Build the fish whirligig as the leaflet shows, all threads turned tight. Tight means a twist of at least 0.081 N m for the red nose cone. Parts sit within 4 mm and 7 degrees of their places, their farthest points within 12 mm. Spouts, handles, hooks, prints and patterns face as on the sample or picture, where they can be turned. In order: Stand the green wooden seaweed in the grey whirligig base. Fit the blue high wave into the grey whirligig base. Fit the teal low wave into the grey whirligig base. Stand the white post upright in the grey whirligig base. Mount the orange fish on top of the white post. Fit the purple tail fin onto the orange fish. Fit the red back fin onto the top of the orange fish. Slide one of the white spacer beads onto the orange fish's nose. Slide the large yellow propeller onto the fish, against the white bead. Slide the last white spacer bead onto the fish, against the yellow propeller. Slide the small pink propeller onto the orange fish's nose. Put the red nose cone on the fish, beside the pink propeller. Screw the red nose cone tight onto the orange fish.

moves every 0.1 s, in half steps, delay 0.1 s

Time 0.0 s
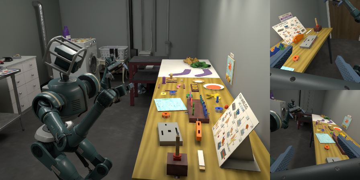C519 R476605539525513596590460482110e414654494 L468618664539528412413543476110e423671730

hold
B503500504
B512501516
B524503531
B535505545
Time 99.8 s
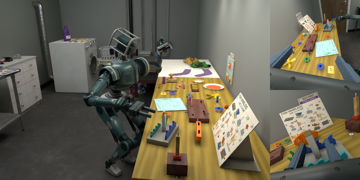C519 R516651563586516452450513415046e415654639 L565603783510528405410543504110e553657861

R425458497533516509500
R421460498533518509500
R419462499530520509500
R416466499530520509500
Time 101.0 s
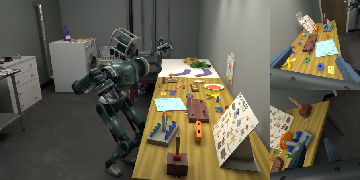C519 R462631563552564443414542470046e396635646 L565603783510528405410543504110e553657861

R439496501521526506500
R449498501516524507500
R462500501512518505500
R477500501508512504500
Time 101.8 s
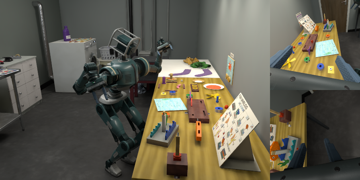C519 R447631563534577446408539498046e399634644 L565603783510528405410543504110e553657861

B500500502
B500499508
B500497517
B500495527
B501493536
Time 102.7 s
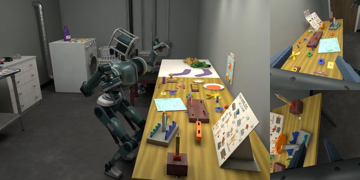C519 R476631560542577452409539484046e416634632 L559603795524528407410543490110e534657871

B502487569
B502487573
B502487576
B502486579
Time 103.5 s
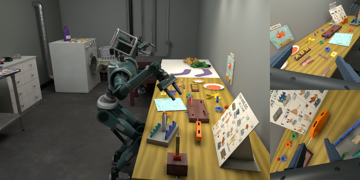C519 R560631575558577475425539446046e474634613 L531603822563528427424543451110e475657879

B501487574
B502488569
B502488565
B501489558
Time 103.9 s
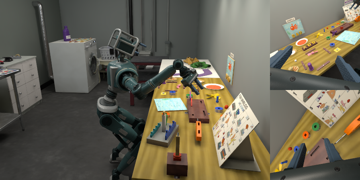C519 R598631596562577489440539430046e505634614 L513603831578528444437543435110e445657873

B501491552
B501492544
B501494537
B500495528
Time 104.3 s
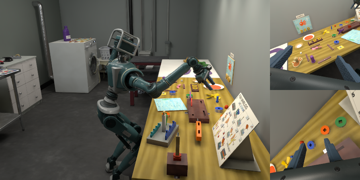C519 R621631616563577499452539422046e527634619 L499603834586528457449543426110e426657865

B500497519
B500498510
hold
hold
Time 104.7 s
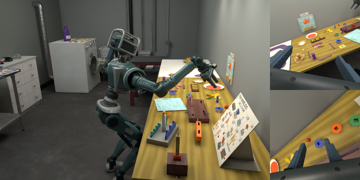C519 R629631625563577503457539419046e535634622 L494603835588528463454543423110e418657861

hold
hold
R495504491498504501500
R489506480500510503500
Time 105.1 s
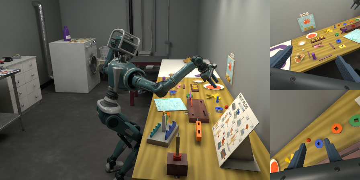C519 R629631625563577503457539419046e535634622 L494603835588528463453543423110e418657861

R482512466498516504500
R475518454495522507500
R467522441495530509500
R462524432496534511500
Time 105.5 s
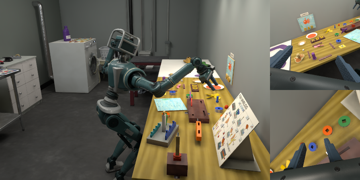C519 R624634617560580492444535425046e531634619 L494603835588528463453543423110e418657861

R460526429495536512500
R459526428493536511500
R457526429493536511500
R457526429493536511500
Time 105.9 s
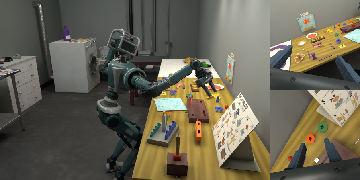C519 R615639601548583474423526442046e525632617 L494603835588528463453543423110e418657861

R458526431495536509500
R457524432495534509500
R457524432495534512500
R457524432495536512500
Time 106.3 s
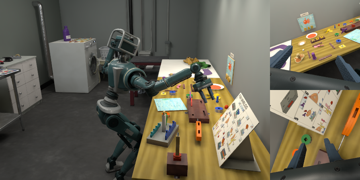C519 R606645585532585459408518464046e521631615 L494603835588528463453543423110e418657861

R458524433493536511500
R457524432493536511500
R455524433493536511500
R456524435493534511500
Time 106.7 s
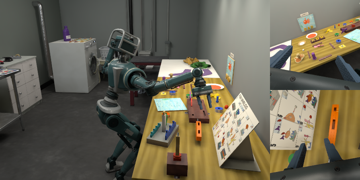C519 R596650570512585449401509491046e521630615 L494603835588528463454543423110e418657861

R459526438495532509500
R463528445495530509500
R472528456496524508500
R480528470497516505500
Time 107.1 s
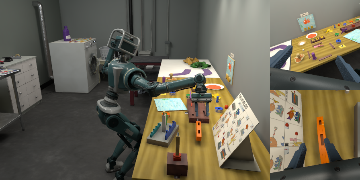C519 R587656557493583445401501514046e525632617 L494603835588528463453543423110e418657861

R489524483497510503500
R494516492
R499508498
hold
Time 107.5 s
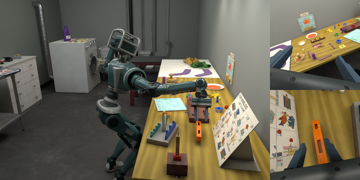C519 R585661554488582445402500521046e526633617 L494603835588528463453543423110e418657861

hold
hold
R496506498
R491512495500502500500
R488522492
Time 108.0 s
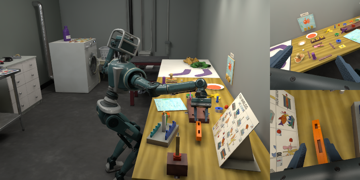C519 R585661554488582444402500520046e525632617 L494603835588528463453543423110e418657861

R491532492498502501500
R492540494
R496546498
R497540500
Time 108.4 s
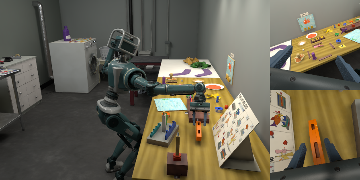C519 R582668552487582444402499522046e523631616 L494603835588528463453543423110e418657861

R497530500
R500518500
R501510502
hold
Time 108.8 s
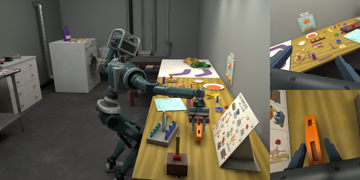C519 R582675552487582444402499522046e521631615 L494603835588528463453543423110e418657861

hold
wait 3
R499500498
hold
hold
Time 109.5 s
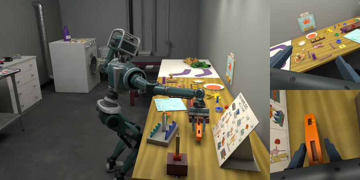C519 R582675552487582444402499522046e521631615 L494603835588528463453543423110e418657861

hold
R500500500500500500460
R500500500500500500460
R500500500500500500460
R500500500500500500467
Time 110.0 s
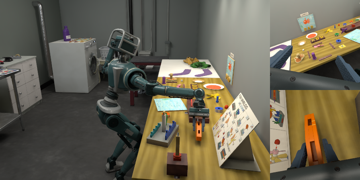C519 R582675552487582444402499522033e521630615 L494603835588528463454543423110e418657861

hold
hold
R500498500
R501492502
R500482510503496500500
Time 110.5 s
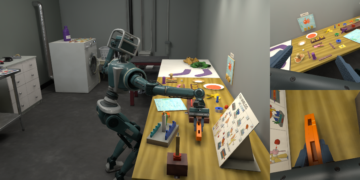C519 R582675552487582444402499522025e521631615 L494603834588528463453543423110e418657861

R501472520506490501500e485496494
R503462532507482502500
R503454544509476505500
R505450556512472505500
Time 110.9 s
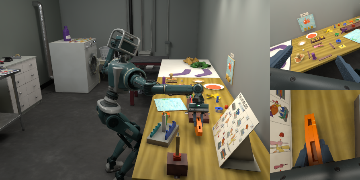C519 R582669558491584447401497512025e518629614 L494603834588528463453543423110e418657861

R504450561514468504500
R504450564514466504500
R505450566514466504500
R507450565513466503500
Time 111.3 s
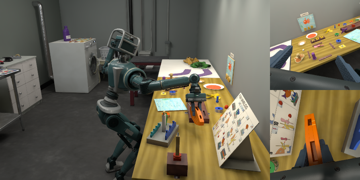C519 R583658571500589454401494487025e512626613 L494603834588528463454543423110e418657861

R507450565511466501500
R507450565510466502500
R507450565510464502500
R507450565510464500500e494484502
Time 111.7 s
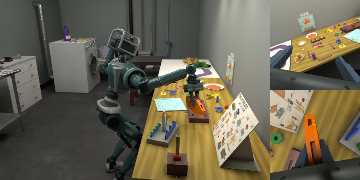C519 R585647585510592463408494460025e510625613 L494603834588528463454543423110e418657861

R504450564509464498500e491476502
R504450564507464499500e491468505
R505450563506464498500e492464506
R507450565505464496500e491464508
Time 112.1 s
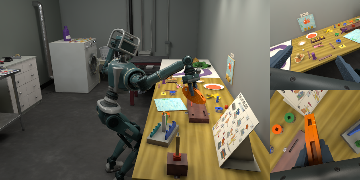C519 R586636600519594473423498436025e509620614 L494603834588528463453543423110e418657861

R505448563505466496500e489460509
R505448566505464496500e486454511
R505448566505464493500e483450514
R504452559503468495500e489460515
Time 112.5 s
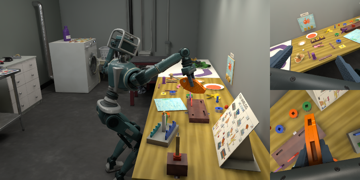C519 R587625614529594483443502418025e507611616 L494603834588528463454543423110e418657861

R504458551502472493500e498476510
R505468540503478495500
R503478526502484496500
R501488514
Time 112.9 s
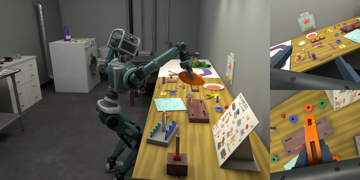C519 R588617625535593491461506408025e506605618 L494603835588528463454543423110e418657861

R499494506500498500500
hold
hold
hold
B499499500
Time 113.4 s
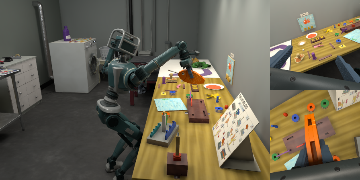C519 R588616626536593492463506407025e506604618 L494603834588528463453543423110e418657861

B496497500
B493494500
B489490500
B484486499
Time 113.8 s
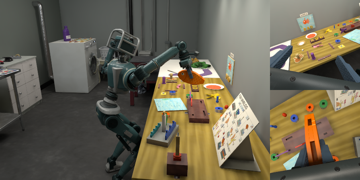C519 R587616624536593491463506407025e505604616 L492603832588528463453543423110e417657859

B480483499
B477481500
B474478500
B471475499
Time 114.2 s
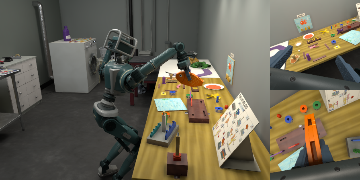C519 R581616613536593491463506407025e500604607 L487603821588528463453543423110e412657849

B468472499
B465470499
B463468499
B461467499
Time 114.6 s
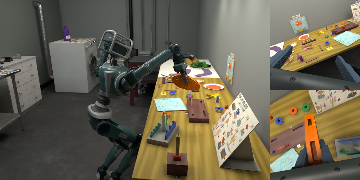C519 R572616595536593491463506407025e491604590 L478603804588528462453543423110e404657833

B459465499
B458464499
B457463499
B456462499
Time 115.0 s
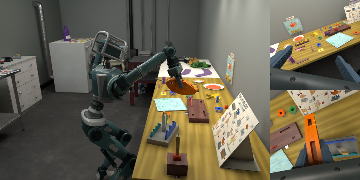C519 R560616573536593491462506408025e480604569 L467603782588528462453543423110e393657812

B455461499
B455461499
B456462499
B457463499
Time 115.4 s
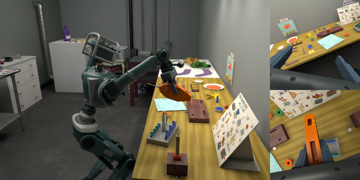C519 R548616549536593491462506408025e467604546 L455603759588528462453543423110e382657789

B458464500
B459465500
B460466499
B462468499
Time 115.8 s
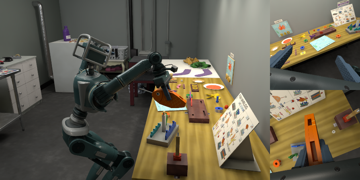C519 R536616528535593491462506408025e455605524 L444603738588528462453543423110e370657767

B465470499
B468472499
B471475499
B473477500
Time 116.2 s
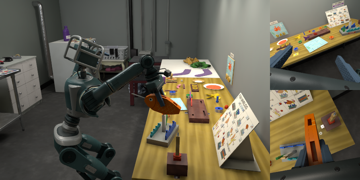C519 R526616510536593491462506408025e445605505 L435603720588528461452543424110e361657749

B476480500
B480483499
B484486499
B489490500
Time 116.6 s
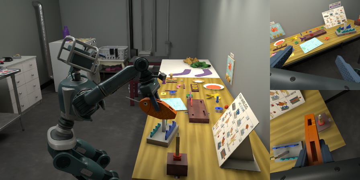C519 R520616498536593491461506408025e438605493 L429603708588528461452543424110e354657737

B492493500
hold
hold
hold
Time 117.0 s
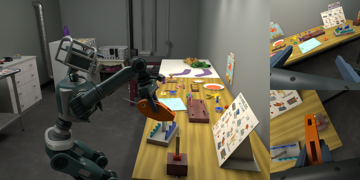C519 R518616494536593491461506408025e435605488 L427602705588528461452543424110e352657733

hold
hold
R499498506500496500500
R500496513500490500500
R501496523501482502500e498490504
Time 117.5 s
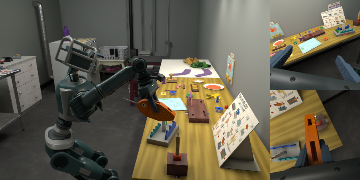C519 R518616495536593491462506407025e436605488 L427603705588528461452543424110e352657733

R501494533503476503500e496482508
R502492543501470502500e501486507
R502492550501466502500
R502496556501464502500
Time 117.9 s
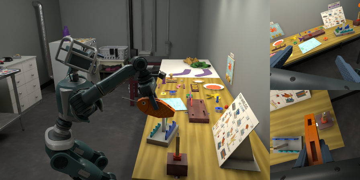C519 R518615502535594498479506402025e436602490 L427603705588528461452543424110e352657733

R503496560503464500500
R504496564504462499500
R504496567503462497500
R502498568503464497500
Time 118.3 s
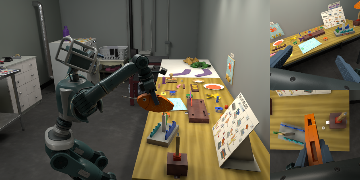C519 R519614515534594510507508401025e439602490 L427603705588528461452543424110e352657733

R503500570503464497500
R505502571503464495500
R503504570503464495500
R503504570505464493500
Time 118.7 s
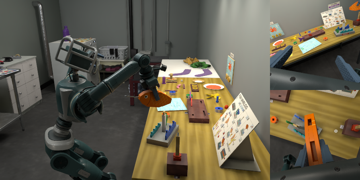C519 R520615531532592521535509407025e443601492 L427603705588528461452543424110e352657733

R503506570504464492500
R502510568504464492500
R502512566505466491500
R504512564504466489500
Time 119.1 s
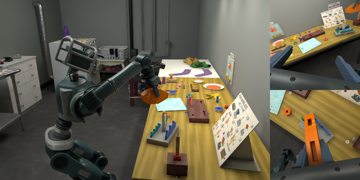C519 R521616544530591530557509418025e448601493 L427603705588528461452543424110e352657733

R503514560504464489500
R502518556505464488500
R501522551505468488500
R502526543505472488500
